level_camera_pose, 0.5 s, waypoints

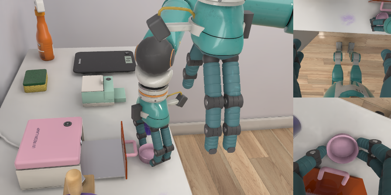R 24 457 497, 0 100 0, 51 0 -86, 48, tips 0 -33 145, 12 31 147, -12 32 147. L 86 226 338, 0 100 0, -15 0 99, 126, tips 0 75 145, 12 -74 147, -12 -74 147. Camera 478, 2 54 84, 100 -4 0
R506614374500600500551500414048t500500500i500500500m500500500 L522557334500600500485500599126t500500500i500500500m500500500

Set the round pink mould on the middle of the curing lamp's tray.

R507604375500600500551500414033t500504499i500497500m500497499
